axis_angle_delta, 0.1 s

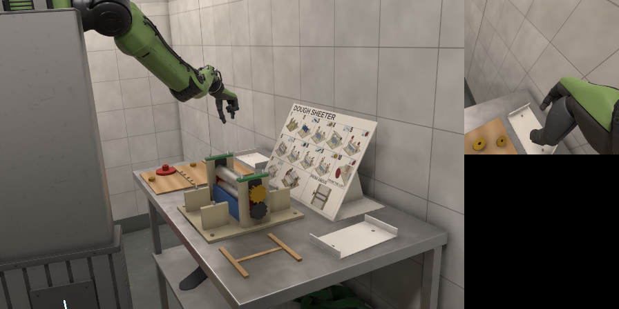R 617 -550 195, 5 -11 -99, 65 -75 11, 26, tips 15 19 124, 16 75 125, 7 43 75, -10 40 66. Base. Camera -1024 -215 533, 94 -19 -28, -22 -97 -6

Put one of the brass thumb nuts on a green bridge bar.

position: 1.9 3.8 -0.2; rotation: 0.95 0.28 0.15 4.3; thumb: 0.0 0.0 0.0; index: 0.0 0.0 0.0; middle: 0.0 0.0 0.0; ring: 0.0 -0.1 0.0
